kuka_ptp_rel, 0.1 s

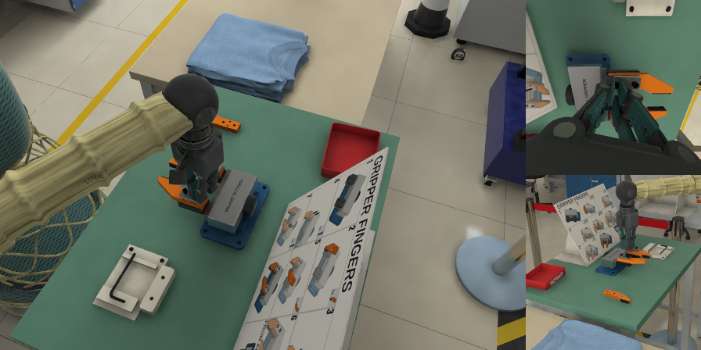R joints 107 26 86 88 -74 -94 -13, 786 -10 101, -1 -1 -100, -97 26 1, 8. Torso joints 456. Camera 1061 -401 787, -21 55 -81, 92 38 2

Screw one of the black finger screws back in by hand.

PTP_REL {A1 0.75, A2 -0.04, A3 -1.06, A4 -0.38, A5 0.71, A6 0.43, A7 10.77}
GRIP(0.0)
SET_torso({t1 -1.4})
